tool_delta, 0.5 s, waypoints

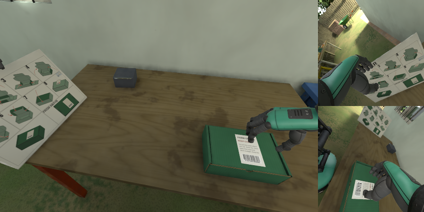R 304 365 216, 1 100 0, -88 1 47, 55, tips 15 12 124, 21 82 125, 4 81 125, -12 82 121, -27 85 109. L -544 241 429, 9 100 -3, 97 -9 -24, 50, tips 15 -14 124, 21 -80 125, 4 -79 126, -13 -79 122, -27 -82 110. Base. Head 0 40. Camera 1334, 0 71 70, 100 0 0

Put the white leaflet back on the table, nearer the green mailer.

R499498500500500500499t500500500i500500500r500500500 L500504498501500500499t500500500r500500500l500501500 B519561491 E501500
